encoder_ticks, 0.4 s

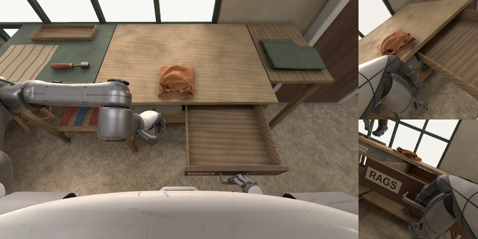R joints -56 39 -12 129 -165 0 -160, 203 -216 721, 39 30 -87, 90 6 43, 31, tips 15 26 134, 25 76 136, 7 71 136, -11 70 131. L joints 53 52 -67 142 -141 82 -99, 369 80 857, -13 -10 -99, -94 32 9, 26, tips 15 -29 134, 25 -72 135, 6 -72 135, -11 -72 131. Torso joints 704. Base. Head 0 59. Camera 122 -1 1387, 51 0 -86, 0 -100 0
1415,2497,1906,3510,172,2043,225,31,15,26,134,25,76,136,7,71,136,-11,70,131,2655,2643,1285,3659,445,2975,925,26,15,-29,134,25,-72,135,6,-72,135,-11,-72,131,704,0,0,2048,2049,2718

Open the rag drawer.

1402,2502,1902,3509,171,2027,221,17,14,27,134,24,62,133,7,70,135,-11,69,131,2655,2643,1285,3660,444,2976,925,26,15,-29,134,25,-72,135,6,-72,135,-11,-73,131,704,0,0,2048,2049,2718
